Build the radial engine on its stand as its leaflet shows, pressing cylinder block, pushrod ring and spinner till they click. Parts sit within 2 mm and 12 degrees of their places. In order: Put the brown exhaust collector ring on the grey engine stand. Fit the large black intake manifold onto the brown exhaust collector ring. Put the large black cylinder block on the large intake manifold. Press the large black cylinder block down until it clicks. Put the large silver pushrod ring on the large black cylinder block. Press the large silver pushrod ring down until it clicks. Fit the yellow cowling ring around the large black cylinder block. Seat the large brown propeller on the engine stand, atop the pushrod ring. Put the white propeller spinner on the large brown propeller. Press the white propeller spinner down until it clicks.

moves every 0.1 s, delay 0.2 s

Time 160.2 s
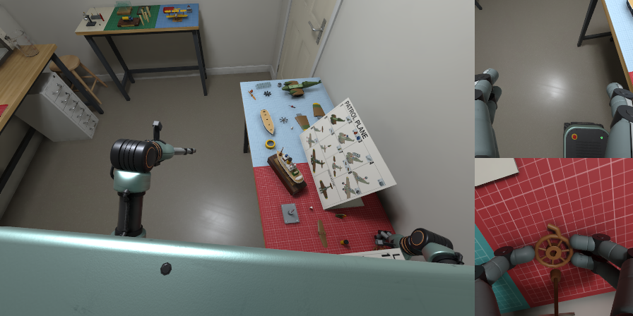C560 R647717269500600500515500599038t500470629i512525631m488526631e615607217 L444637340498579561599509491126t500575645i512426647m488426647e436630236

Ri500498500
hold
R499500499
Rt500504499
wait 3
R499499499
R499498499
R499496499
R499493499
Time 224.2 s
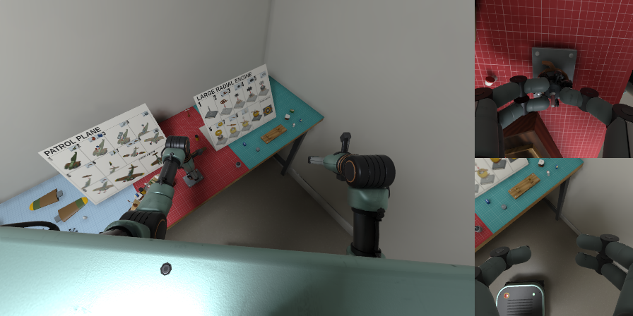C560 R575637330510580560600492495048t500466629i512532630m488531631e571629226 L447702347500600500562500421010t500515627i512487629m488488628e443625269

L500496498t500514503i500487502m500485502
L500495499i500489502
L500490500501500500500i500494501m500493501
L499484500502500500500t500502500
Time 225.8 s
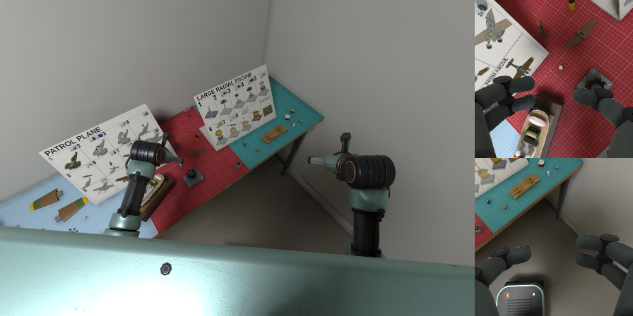C560 R575637330509580560600492495048t500466629i512532630m488531631e571629226 L428671352491587548596520482041t500530630i512472631m488472630e426628246

L467488469499472489500
L468491464497473489500
L469494462496474490500
L472495463495476491500
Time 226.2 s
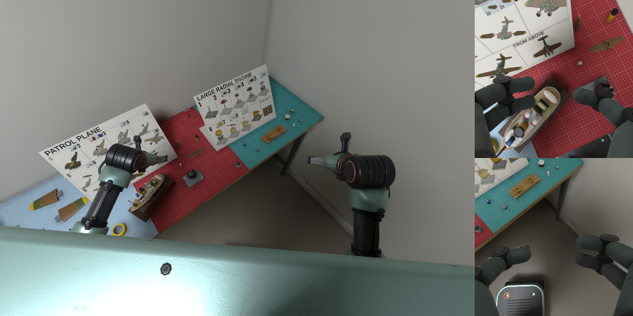C560 R575637330510580560600492495048t500466629i512532630m488531631e571629226 L412665339485589543596502528041t500530630i512472631m488472630e401619236

L479496471496481493500
L486498481497488495500
L494499491499494498500
hold
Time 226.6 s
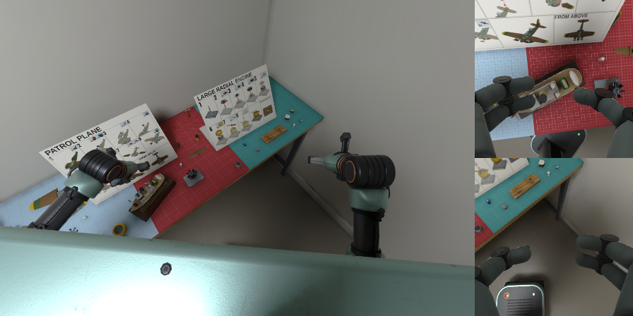C560 R575637331510580560600492495048t500466629i512532630m488531631e572629226 L404664327484592535586495552041t500530630i512472631m488472630e386605233

hold
hold
hold
hold
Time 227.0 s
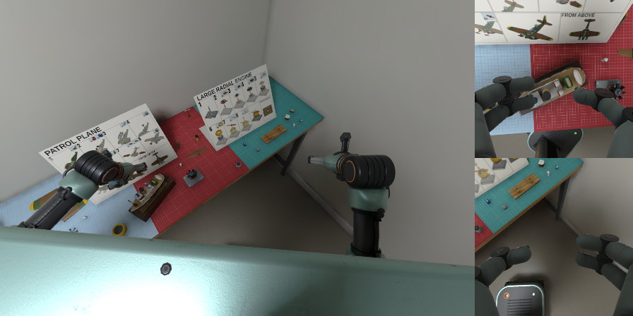C560 R575637331510580560600492495048t500466629i512532630m488531631e571629226 L402664326484593534584495554041t500530630i512472631m488472630e382601233

hold
L501498498
L501498498
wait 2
B500502504
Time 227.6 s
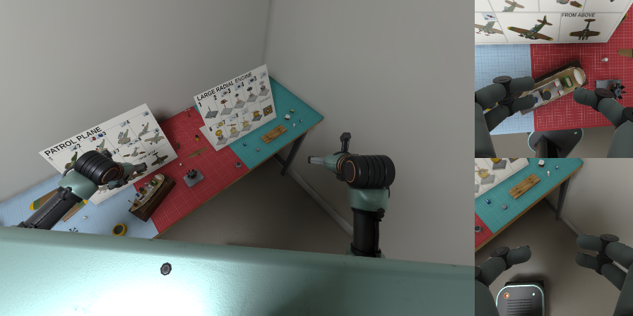C560 R575637331510580560600492495048t500466629i512532630m488531631e571629226 L402663325484593534584495554041t500530630i512472631m488472630e382601233

B502508516
B504517533
B505525549
B506530560
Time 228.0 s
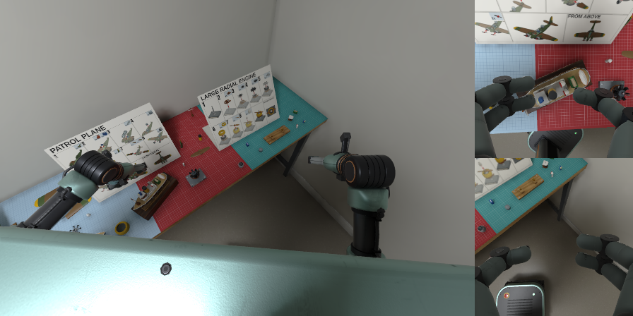C560 R574637331509580560600493495048t500466629i512532630m488531631e569629227 L401663326483593534584495554041t500530630i512472631m488472630e379601233

B507534567
B507534567
B506533565
L502498497500500500500 B505527555
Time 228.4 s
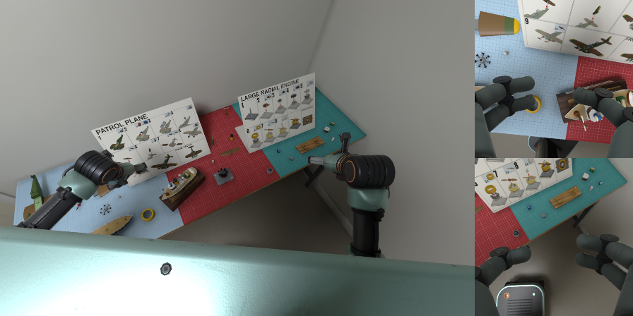C560 R575637330510580560600492495048t500466629i512532630m488531631e574629223 L402664325484593533584495554041t500530630i512472631m488472630e384601235

B504521542
B502512526
hold
hold
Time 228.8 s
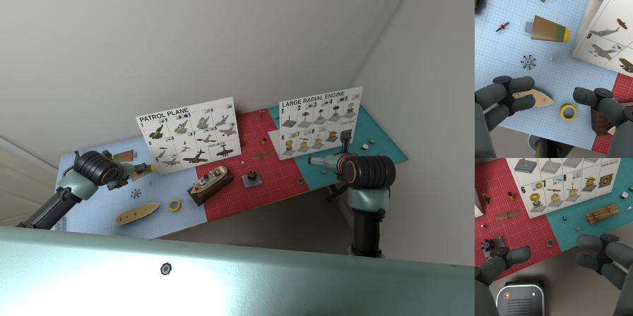C560 R576637330510580560599492494048t500466629i512532630m488531631e574629225 L403664325484593533584495554041t500530630i512472631m488472630e384601233

hold
hold
hold
hold
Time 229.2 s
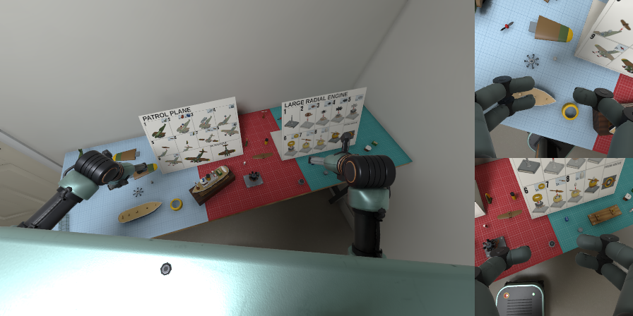C560 R575637331509580560600492495048t500466629i512532630m488531631e571629226 L402663325484593533584495554041t500530630i512472631m488472630e381601233

hold
hold
hold
L499505499498504501500
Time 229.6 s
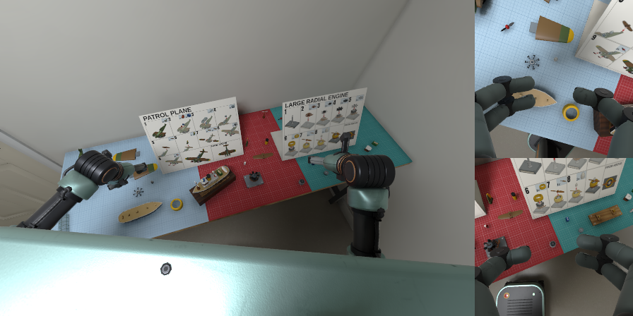C560 R575637331510580560600492495048t500466629i512532630m488531631e572629226 L403664325484593533584495554041t500530630i512472631m488472630e382601233

L494514500495509501500
L488525502491516502500
L483534503489522502500
L481541503487525502500
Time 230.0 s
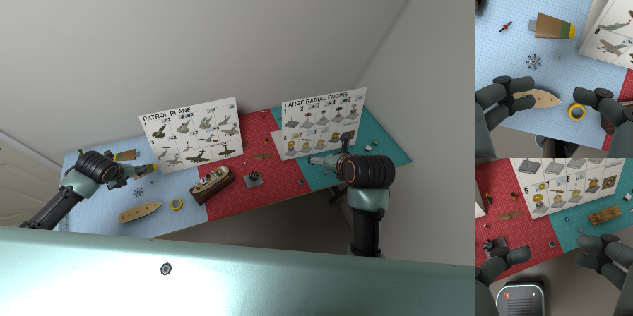C560 R575637331510580560600492495048t500466629i512532630m488531631e571629226 L400668326486594530588499547041t500530630i512472631m488472630e383603233

L479544504487528501500
L479545504487529500500
L480543503488528499500
L482543502489527498500
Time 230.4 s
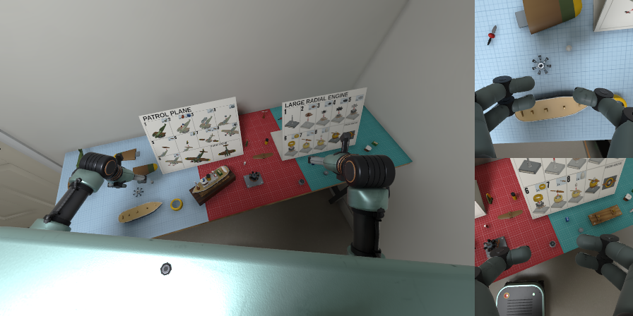C560 R575637331510580560600492495048t500466629i512532630m488531631e571629226 L392686327493599515599505510041t500530630i512472631m488472630e391611239

L485540502491523498500
L490535501494516499500
L495530499497509500500
L498521498
